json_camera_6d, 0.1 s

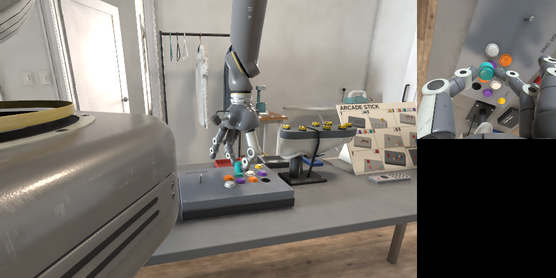R 94 67 639, 1 96 26, -55 -22 81, 27, tips 0 -27 175, 30 100 175, 0 24 178, -30 99 175. Base. Camera 377, -2 -96 -27
{"arm": {"position": [0.094, 0.067, 0.639], "rotation": [-0.838, 0.151, -0.524, -0.545, -0.215, 0.810], "gripper": 0.027, "thumb": [0.000, -0.027, 0.175], "index": [0.030, 0.100, 0.175], "middle": [0.000, 0.024, 0.178], "ring": [-0.030, 0.099, 0.175]}, "base": [0.000, 0.000, 0.000]}

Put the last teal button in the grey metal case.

{"arm": {"position": [0.140, 0.064, 0.654], "rotation": [-0.839, 0.156, -0.522, -0.544, -0.215, 0.811], "gripper": 0.012, "thumb": [0.000, -0.016, 0.172], "index": [0.030, 0.099, 0.175], "middle": [0.000, 0.007, 0.172], "ring": [-0.030, 0.099, 0.175]}, "base": [0.000, 0.000, 0.000]}
